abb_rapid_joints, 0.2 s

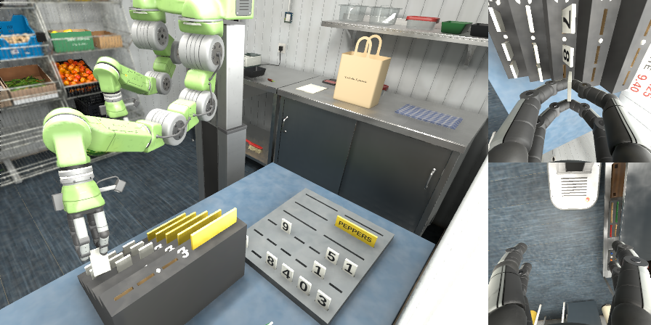R joints -33 -58 96 80 105 165 47, 314 -48 162, 0 0 -100, 0 100 0, 126, tips 18 -74 147, 18 74 147, -18 74 147, -18 -74 147. L joints 26 13 59 44 23 -122 -76, 563 517 194, 13 41 -90, -9 91 40, 0, tips 18 7 146, 18 -9 146, -18 -5 146, -18 5 145. Torso joints 763. Base. Camera 594 1031 678, -55 -65 -52, -78 63 4
T_ROB_R: MoveAbsJ [-32.6,-58.1,96.3,80.3,104.7,165.0,47.3], vmax, fine, tool0;
T_ROB_R: g_MoveTo 126.1;
T_ROB_R: Set_thumb [18.4,-73.8,146.7];
T_ROB_R: Set_index [18.4,73.6,146.7];
T_ROB_R: Set_middle [-18.4,73.6,146.7];
T_ROB_R: Set_ring [-18.4,-73.6,146.7];
T_ROB_L: MoveAbsJ [25.7,13.4,59.1,44.0,23.4,-121.6,-75.7], vmax, fine, tool0;
T_ROB_L: g_MoveTo 0.0;
T_ROB_L: Set_thumb [18.1,7.5,146.1];
T_ROB_L: Set_index [18.4,-8.5,146.1];
T_ROB_L: Set_middle [-18.4,-4.8,145.6];
T_ROB_L: Set_ring [-18.4,5.3,145.3];
Set_torso [762.6];
Set_base [0.0,0.0,0.0];

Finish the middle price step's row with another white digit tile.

T_ROB_L: MoveAbsJ [25.9,12.3,57.4,44.8,22.5,-118.3,-77.3], vmax, fine, tool0;
T_ROB_L: Set_thumb [18.2,-9.9,136.8];
T_ROB_L: Set_index [18.4,16.3,132.3];
T_ROB_L: Set_middle [-18.4,17.7,132.2];
T_ROB_L: Set_ring [-18.4,-17.3,132.0];
Set_base [0.2,0.0,0.0];
